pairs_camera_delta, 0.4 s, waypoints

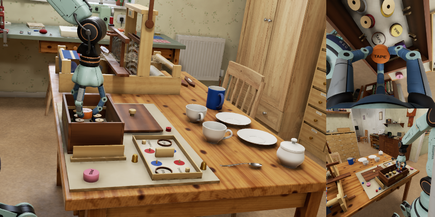R -243 6 1174, -16 93 34, 74 34 -58, 40, tips 0 -29 146, 24 14 146, -24 14 146. Base. Camera 524, 12 -94 -31

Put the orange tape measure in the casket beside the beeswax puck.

position x=-16 y=+53 z=+30 rotation rx=+0.3 ry=+1.3 rz=+0.5 grip=-15 thumb thumb_x=+0 thumb_y=+11 thumb_z=-4 index index_x=-13 index_y=-8 index_z=-5 middle middle_x=+13 middle_y=-8 middle_z=-5 | base forward=+0 left=+0 turn_left=+0.0
